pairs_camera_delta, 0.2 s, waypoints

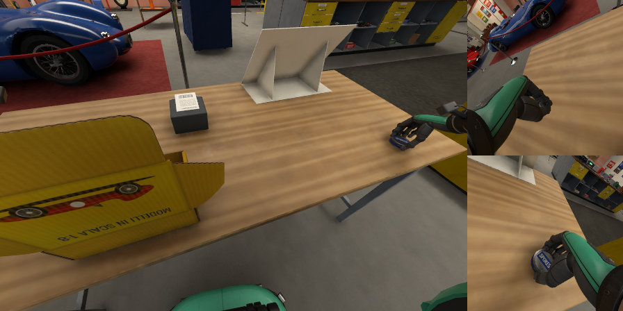R 595 -54 599, -18 62 77, 19 -74 64, 51, tips 15 13 124, 21 79 125, 4 79 125, -12 74 122, -27 76 109. L -508 15 389, -2 64 77, 77 50 -40, 0, tips 13 -40 124, 22 -49 125, 4 -51 125, -12 -50 122, -28 -53 109. Base. Head -9 35. Camera 1192, 4 -65 -76

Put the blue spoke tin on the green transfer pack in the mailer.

R: position x=+0 y=+0 z=+0 rotation rx=-0.4 ry=-0.1 rz=+0.0 grip=-15 thumb thumb_x=+1 thumb_y=+20 thumb_z=-3 index index_x=-1 index_y=-13 index_z=-2 middle middle_x=+0 middle_y=-9 middle_z=-1 ring ring_x=+0 ring_y=-2 ring_z=+0 little little_x=-1 little_y=-1 little_z=+0 | L: position x=+0 y=+0 z=+0 thumb thumb_x=+0 thumb_y=-3 thumb_z=-1 index index_x=+1 index_y=-1 index_z=+0 middle middle_x=+0 middle_y=+0 middle_z=+0 ring ring_x=+0 ring_y=-1 ring_z=+0 little little_x=+0 little_y=-1 little_z=+0 | base forward=+0 left=+0 turn_left=+0.0
